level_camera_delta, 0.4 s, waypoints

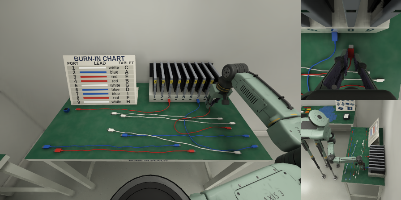R 349 495 487, 0 98 20, 100 0 -1, 15. Base. Head 0 43. Camera 1352, 0 69 73, 100 0 0

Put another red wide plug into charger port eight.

R501516517499500499485 B500500500
